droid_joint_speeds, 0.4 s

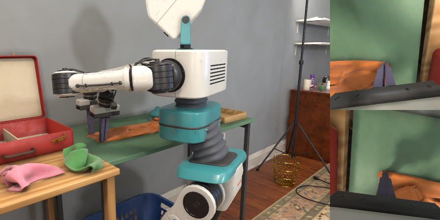R joints 90 -6 -104 46 -82 80 69, 568 21 26, 3 -2 -100, -30 -95 1, 0. L joints 85 28 -96 107 -108 78 -116, 455 67 18, 20 -6 -98, 31 95 1, 4. Torso joints 310. Base. Camera -428 1045 421, 48 -85 -20, -87 -49 0

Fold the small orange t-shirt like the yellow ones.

[-0.02, -0.21, -0.02, -0.33, 0.01, 0.14, -0.12, 0.79, 0.00, 0.00, 0.00, 0.00, 0.00, 0.00, 0.00, 0.95, 0.000, 0.000, 0.000, 0.000]
